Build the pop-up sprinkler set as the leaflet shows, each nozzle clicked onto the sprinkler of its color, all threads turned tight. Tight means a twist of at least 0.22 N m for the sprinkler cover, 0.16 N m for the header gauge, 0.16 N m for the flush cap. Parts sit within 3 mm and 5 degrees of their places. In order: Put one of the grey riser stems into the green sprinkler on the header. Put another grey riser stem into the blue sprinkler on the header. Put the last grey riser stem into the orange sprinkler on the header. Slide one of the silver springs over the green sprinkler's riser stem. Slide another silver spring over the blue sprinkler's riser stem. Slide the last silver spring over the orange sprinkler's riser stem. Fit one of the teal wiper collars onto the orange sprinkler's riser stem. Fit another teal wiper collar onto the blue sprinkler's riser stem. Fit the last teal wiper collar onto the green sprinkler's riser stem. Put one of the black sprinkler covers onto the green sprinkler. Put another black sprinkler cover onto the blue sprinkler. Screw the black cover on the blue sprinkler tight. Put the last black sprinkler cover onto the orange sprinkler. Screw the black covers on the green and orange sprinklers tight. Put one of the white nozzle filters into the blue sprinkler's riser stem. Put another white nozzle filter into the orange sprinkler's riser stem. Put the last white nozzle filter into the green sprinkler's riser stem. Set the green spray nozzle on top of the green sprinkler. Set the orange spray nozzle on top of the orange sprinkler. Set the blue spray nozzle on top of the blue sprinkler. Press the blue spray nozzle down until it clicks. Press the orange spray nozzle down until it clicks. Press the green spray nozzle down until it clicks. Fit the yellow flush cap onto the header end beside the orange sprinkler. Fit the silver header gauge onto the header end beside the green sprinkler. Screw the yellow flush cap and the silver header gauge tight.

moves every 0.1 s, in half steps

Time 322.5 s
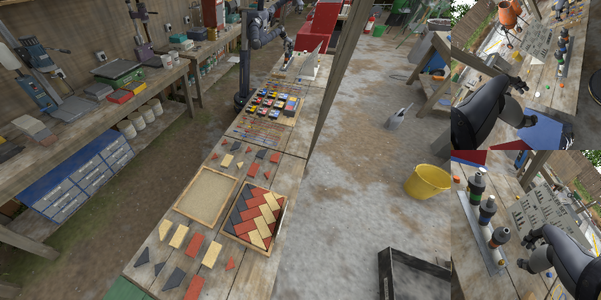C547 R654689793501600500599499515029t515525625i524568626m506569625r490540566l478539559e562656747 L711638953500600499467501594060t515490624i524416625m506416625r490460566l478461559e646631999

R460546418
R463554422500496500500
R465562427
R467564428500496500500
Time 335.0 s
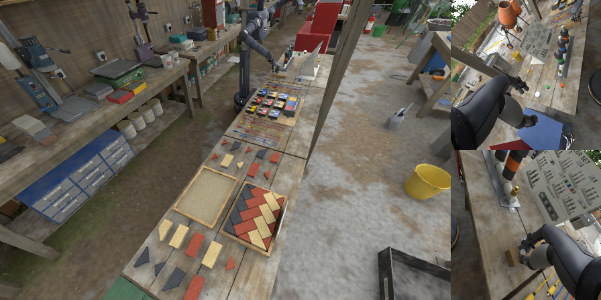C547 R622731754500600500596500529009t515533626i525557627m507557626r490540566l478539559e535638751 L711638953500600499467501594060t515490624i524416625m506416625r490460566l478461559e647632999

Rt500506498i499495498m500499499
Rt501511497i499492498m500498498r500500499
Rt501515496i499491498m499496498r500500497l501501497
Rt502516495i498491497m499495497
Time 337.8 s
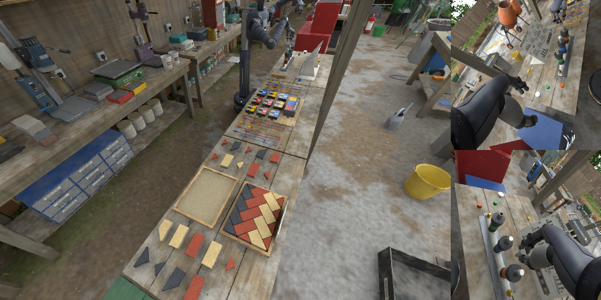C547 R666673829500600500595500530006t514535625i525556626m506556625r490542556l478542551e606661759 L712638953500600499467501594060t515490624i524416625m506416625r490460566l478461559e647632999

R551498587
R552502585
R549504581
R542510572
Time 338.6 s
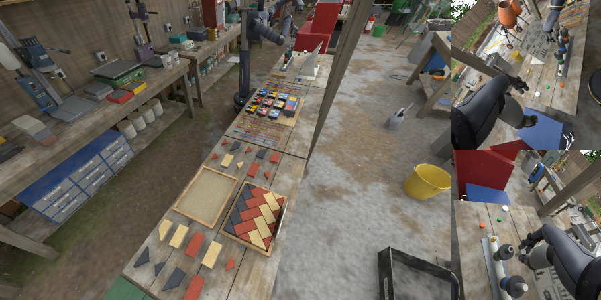C547 R683678858500600500595500530006t514535625i525556626m506556625r490542556l478542551e631662782 L712638953500600499467501594060t515490624i524416625m506416625r490460566l478461559e647632999

R501506503
R501500498
hold
hold
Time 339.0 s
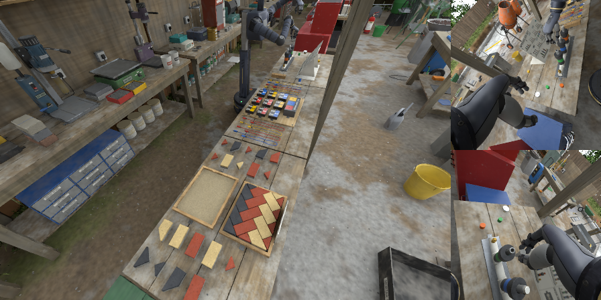C547 R684679858500600500595500530007t516534625i524557627m506555625r490543556l478542551e631663783 L711638953500600499467501594060t515490624i524416625m506416625r490460566l478461559e647632999

hold
hold
Rt502515495m500497499
hold
R501500498
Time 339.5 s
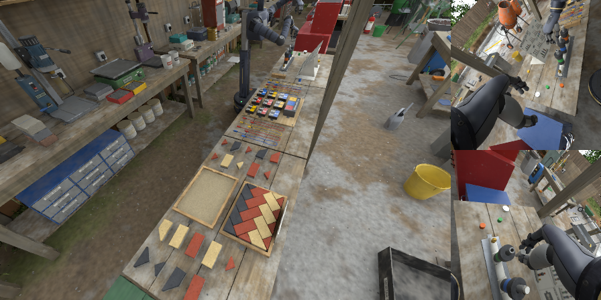C547 R684679858500600500595500530007t515535625i524557627m506555625r490543556l478542551e631663782 L711638953500600499467501594060t515490624i524416625m506416625r490460566l478461559e647632999

hold
hold
R507504510e506492505
R514510517501500498500e508498510
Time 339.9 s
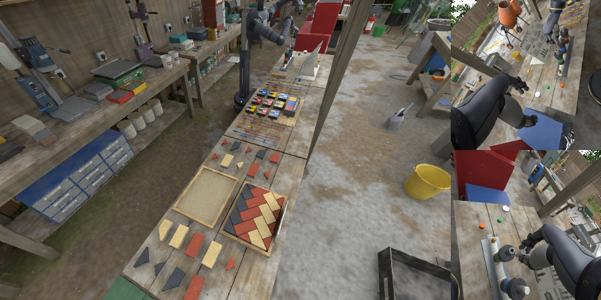C547 R684679859500600500595500530007t515535625i524557627m506555625r489543556l478542551e632662783 L711638953500600499467501594060t515490624i524416625m506416625r490460566l478461559e647632999

R514514517
R510516511
R505512504
R500512500
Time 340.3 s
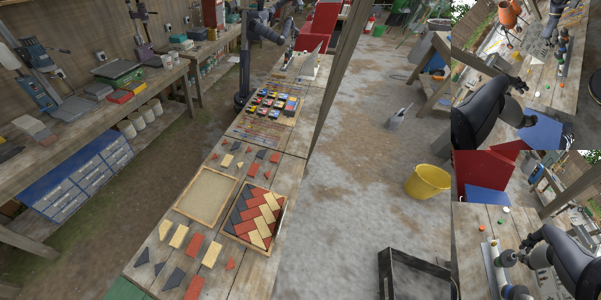C547 R687682862501600500595499530007t515535625i524557627m506555625r489543556l478542551e633663785 L712638953500600499467501594060t515490624i524416625m506416625r490460566l478461559e647632999

R498514499
R500518500
R500532500
R500542500
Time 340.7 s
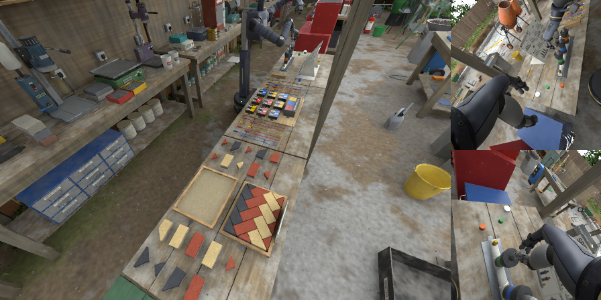C547 R687687862501600500595499530007t515535625i524557627m506555625r489543556l478542551e631666785 L712638953500600499467501594060t515490624i524416625m506416625r490460566l478461559e647632999

R498530499
R498514499t502514496
hold
hold
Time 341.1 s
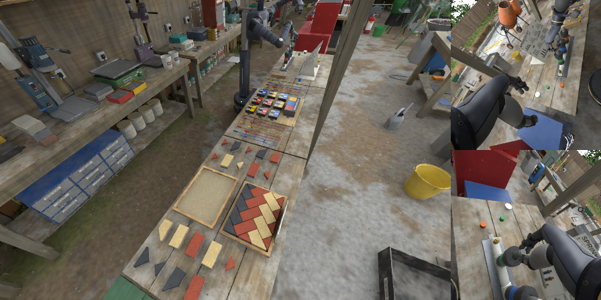C547 R687691862501600500595499530007t515534625i524557627m506555625r489543556l478542551e630668784 L711638953500600499467501594060t515490624i524416625m506416625r490460566l478461559e647632999

Rt501511497i499491497m500498499 L503508488500498500500t500496500i500505500m500504500
R500498500t501504499i500497499m500499500 L507518475500496500500t500495500m500505500
Rt500499500i500501500m500501500 L509540465500494500500i500505500
R501496498t500498500i499503500m500502500 L512560459500490500500t500496500i500505500m500505500
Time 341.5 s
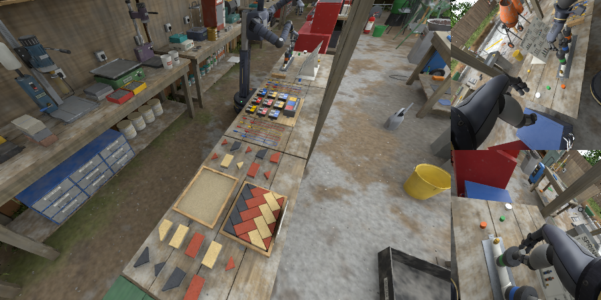C547 R687691862501600501595499530009t514533625i525558627m506556625r489543556l478542551e630668784 L713643949500600499464501593051t515486624i524420625m506420625r490460566l478461559e647632999

R499480497t500497500i499503500m500503500 L512576453500488500500t500496500m500505500
R496462494t500496500i499504500m500505500 L513584451501490498500t500501500i499500500m500501500
R483456475t501494499i499508499m500508500r500498503l501498503 L513588451501490498500t500495500i500502500m500502500
R468456450t501497499i500506499m500506500r500499503l500499503 L513588451500488500500t500498500i500501500
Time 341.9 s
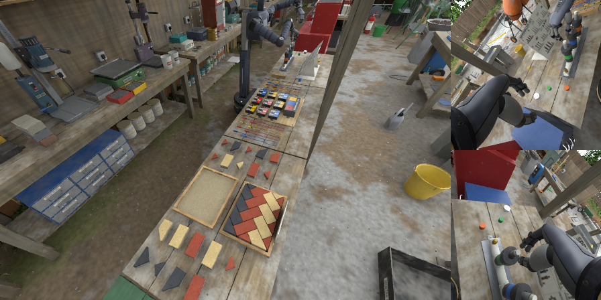C547 R685684859501600501595499530018t514529625i523563626m506562625r490543557l478542552e630665783 L716661938500600500457500590046t515484625i523423625m506423625r490460566l478461559e646632999

R455458429i500503499r500498506l501498505 L512588448498488499500t500494500i500503500m500503500
R447458417r500500504l500499503 L512588448498488499500t499500500i500501500m501500500
R445462414r500500504l500500503 L512588448501488498500t500501500m500499500
R445466414r500500502l500500502e430478431 L514588449501488498500i500499500m500499500
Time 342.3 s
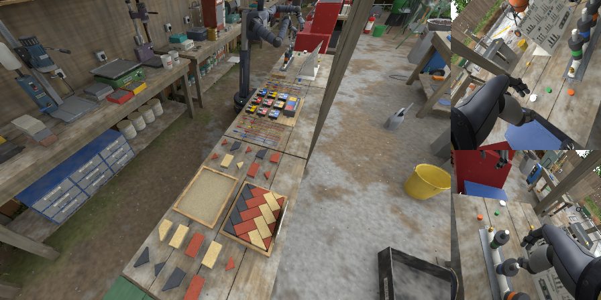C547 R675675842502600501595498530023t515528624i523566625m506565625r490541563l478540557e619662769 L719681927500600500449500586041t515481625i524426625m506425625r490460566l478461559e651633999

R445468414r500500502 L514588449500488500500
R445468414t500501500r500500502l501500501 L513588451500488500500
R445470412l501500501 L513590451501488498500
R444470411r500499501 L515588452501488498500
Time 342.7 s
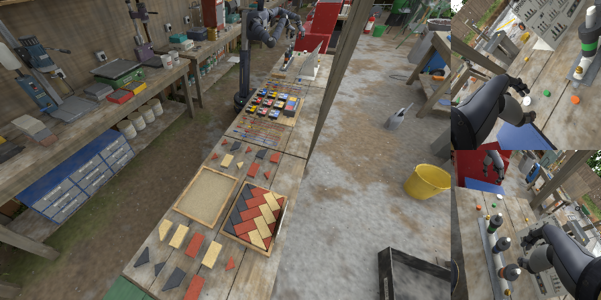C547 R662668823501600501595498530022t515528624i523566625m506565625r490541565l478540558e601658755 L722701916500600500441500581042t515482625i524425625m506424625r490460566l478461559e661639998

R443468413r500499501 L515586452500490500500
R445470414l500499501 L512586453500490500500e542534464
R445470414 L512578459499490497500
R444470411499500502500 L512564464499490497500
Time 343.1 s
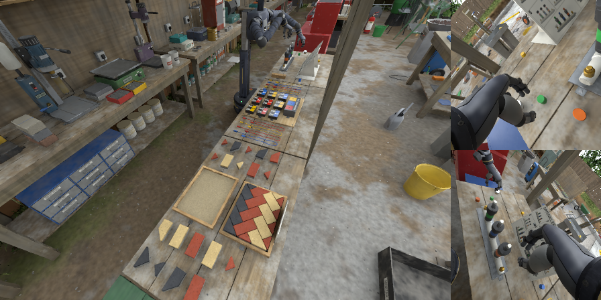C547 R650661804501600501595499530022t515529624i523566625m506565625r490540566l478539560e576652747 L725719906500600500435500576042t515482625i524425625m506424625r490460566l478461559e670647990

R444468411 L507554470501492498500
R445468414 L506542476501494498500
R445470414 L503524488
R445470414
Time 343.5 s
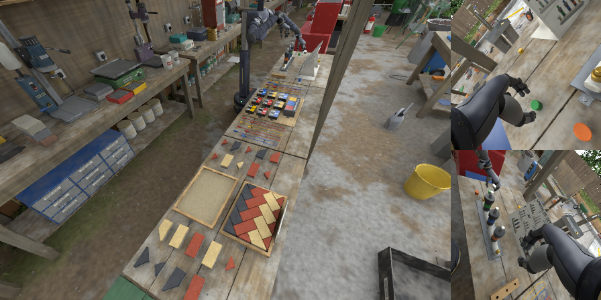C547 R638654784501600500595499530022t515529624i523566625m506565625r490540566l478539560e550643747 L727729901500600500432500573042t515482625i524425625m506424625r490460566l478461559e674653985

R445468414 L500498500500500500500
R443468413 L500498500
R443470413e426440537
R445470414
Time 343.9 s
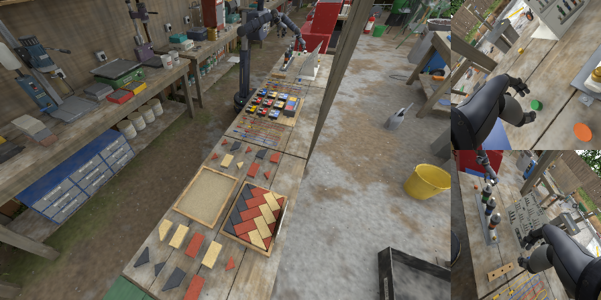C547 R625647765501600500595499530022t515529624i523566625m506565625r490540566l478539560e529628754 L727728901500600500432500573042t515482625i524425625m506424625r490460566l478461559e674653985

R445470412
R446472414
R451474423
R456478432
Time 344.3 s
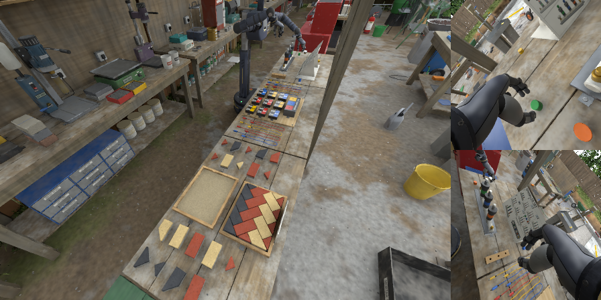C547 R614641747501600501595499530022t515529624i523566625m506565625r490540566l478539560e522624759 L727728901500600500432500573042t515482625i524425625m506424625r490460566l478461559e674653985

R464480444
R472484455
R485492476
R494498493499500502500
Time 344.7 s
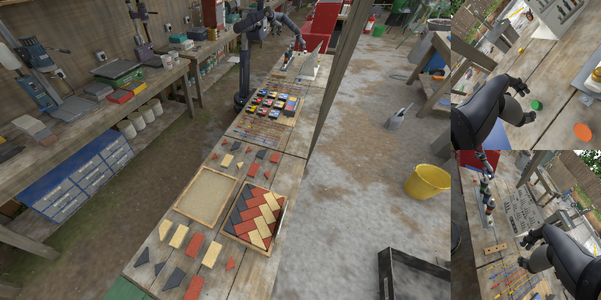C547 R607637737501600501595499530022t515529624i523566625m506565625r490540566l478539560e522624759 L727728901500600500432500573042t515482625i524425625m506424625r490460566l478461559e674653985

R500500500
hold
hold
hold
hold
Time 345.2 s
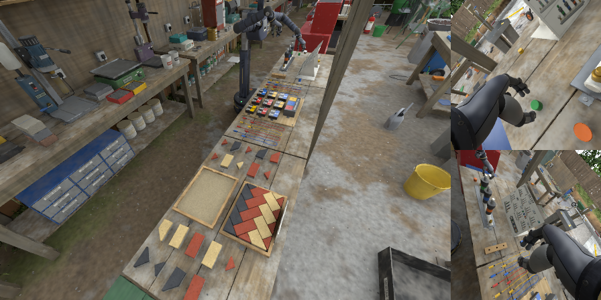C547 R607637737500600500595500530022t515529624i523566625m506565625r490540566l478539560e523624759 L727728901500600500432500573042t515482625i524425625m506424625r490460566l478461559e674653985

hold
R499500502
hold
R500500500
hold
L500506500
